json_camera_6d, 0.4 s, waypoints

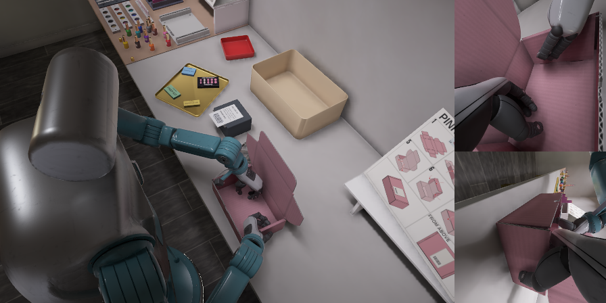R 129 250 1041, 67 18 72, -40 -73 56, 17, tips 15 33 123, 21 66 125, 4 63 123. L 64 148 1134, -19 55 82, -96 -29 -3, 21, tips 15 -29 124, 21 -65 126, 4 -64 125. Base. Camera 1030, 1 -58 -81
{"right": {"position": [0.129, 0.250, 1.041], "rotation": [-0.624, 0.660, 0.418, -0.398, -0.729, 0.557], "gripper": 0.017, "thumb": [0.015, 0.033, 0.123], "index": [0.021, 0.066, 0.125], "middle": [0.004, 0.063, 0.123]}, "left": {"position": [0.064, 0.148, 1.134], "rotation": [-0.222, 0.787, -0.576, -0.957, -0.289, -0.026], "gripper": 0.021, "thumb": [0.015, -0.029, 0.124], "index": [0.021, -0.065, 0.126], "middle": [0.004, -0.064, 0.125]}, "base": [0.000, 0.000, 0.000]}

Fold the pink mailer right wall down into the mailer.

{"right": {"position": [0.132, 0.251, 1.041], "rotation": [-0.624, 0.660, 0.419, -0.394, -0.729, 0.560], "gripper": 0.000, "thumb": [0.018, 0.058, 0.114], "index": [0.020, 0.045, 0.118], "middle": [0.004, 0.056, 0.121]}, "left": {"position": [0.059, 0.153, 1.147], "rotation": [-0.223, 0.793, -0.568, -0.951, -0.304, -0.051], "gripper": 0.029, "thumb": [0.015, -0.029, 0.125], "index": [0.022, -0.080, 0.128], "middle": [0.004, -0.064, 0.125]}, "base": [0.000, 0.000, 0.000]}
